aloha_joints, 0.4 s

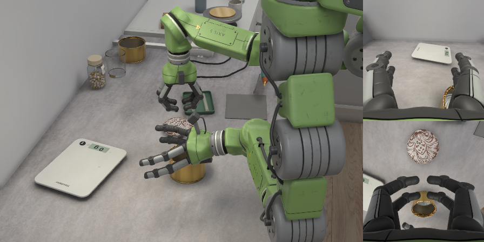R joints -13 7 63 28 138 122 -74, 564 -85 874, -1 0 -100, -70 -71 0, 13, tips 18 -15 130, 18 14 130, -18 14 131, -18 -14 131. L joints -45 -29 21 98 81 85 -31, 469 135 896, 87 43 -26, 44 -90 0, 126, tips 18 74 147, 18 -74 147, -18 -74 147, -18 74 147. Torso joints 725. Camera -293 977 1711, 53 -65 -54, -79 -62 -2
[-0.784, -0.500, 0.373, 1.716, 1.418, 1.492, -0.542, 1.00, 0.018, 0.074, 0.147, 0.018, -0.074, 0.147, -0.018, -0.074, 0.147, -0.018, 0.074, 0.147, -0.228, 0.115, 1.103, 0.494, 2.413, 2.125, -1.297, 0.10, 0.018, -0.015, 0.130, 0.018, 0.014, 0.130, -0.018, 0.014, 0.131, -0.018, -0.014, 0.131, 0.725]

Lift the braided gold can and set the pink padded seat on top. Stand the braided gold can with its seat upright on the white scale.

[-0.978, -0.437, 0.354, 1.637, 1.424, 1.456, -0.499, 1.00, 0.018, 0.074, 0.147, 0.018, -0.074, 0.147, -0.018, -0.074, 0.147, -0.018, 0.074, 0.147, -0.129, 0.344, 0.838, 0.395, 2.521, 1.914, -1.439, 0.10, 0.018, -0.015, 0.130, 0.018, 0.014, 0.130, -0.018, 0.014, 0.131, -0.018, -0.014, 0.131, 0.725]
